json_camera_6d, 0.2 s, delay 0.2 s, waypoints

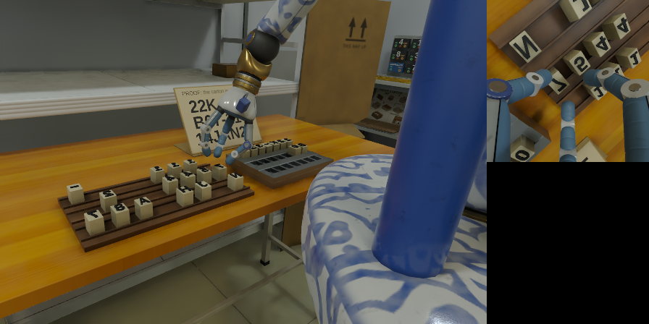R -55 -19 707, -38 92 11, -85 -40 34, 42, tips 0 -29 147, 25 14 146, -25 15 147. Base. Camera 315, 5 -93 -37
{"arm": {"position": [-0.055, -0.019, 0.707], "rotation": [-0.354, -0.030, -0.935, -0.855, -0.395, 0.337], "gripper": 0.042, "thumb": [0.000, -0.029, 0.147], "index": [0.025, 0.014, 0.146], "middle": [-0.025, 0.015, 0.147]}, "base": [0.000, 0.000, 0.000]}

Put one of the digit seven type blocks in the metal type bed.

{"arm": {"position": [-0.058, -0.009, 0.708], "rotation": [-0.354, -0.031, -0.935, -0.855, -0.395, 0.337], "gripper": 0.041, "thumb": [0.000, -0.029, 0.147], "index": [0.024, 0.014, 0.147], "middle": [-0.025, 0.015, 0.147]}, "base": [0.001, -0.001, 0.000]}
